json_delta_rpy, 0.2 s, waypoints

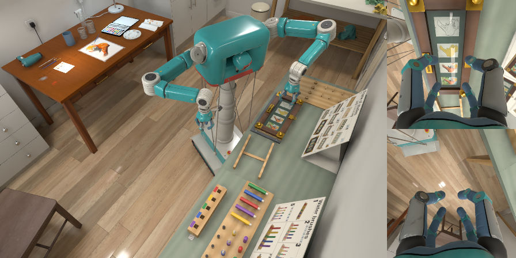R 368 -394 160, -1 -1 -100, 60 -80 0, 36, tips 0 -25 123, 25 0 123, 0 25 123, -25 0 123. L 416 152 143, 0 -2 -100, 31 95 -2, 69, tips 0 41 123, 41 0 123, 0 -41 123, -41 0 123. Base. Camera 1181 -840 1246, -58 27 -77, 47 88 -4

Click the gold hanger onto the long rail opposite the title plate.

{"right": {"position": {"x": 0.2, "y": 0.1, "z": 0.0}, "rotation": {"roll": 0.0, "pitch": -0.1, "yaw": 0.0}, "grip": 0.29, "thumb": {"thumb_x": 0.0, "thumb_y": -0.2, "thumb_z": 0.1}, "index": {"index_x": 0.3, "index_y": 0.0, "index_z": 0.1}, "middle": {"middle_x": 0.0, "middle_y": 0.3, "middle_z": -0.1}, "ring": {"ring_x": 0.0, "ring_y": 0.0, "ring_z": -0.6}}, "left": {"position": {"x": -27.9, "y": -0.6, "z": 23.6}, "rotation": {"roll": 0.0, "pitch": 0.3, "yaw": 0.0}, "grip": 0.56, "thumb": {"thumb_x": 0.0, "thumb_y": -0.3, "thumb_z": -0.1}, "index": {"index_x": 0.3, "index_y": 0.0, "index_z": 0.0}, "ring": {"ring_x": 0.1, "ring_y": 0.0, "ring_z": 0.0}}, "base": {"forward": -0.1, "left": 0.0, "turn_left": 0.0}}
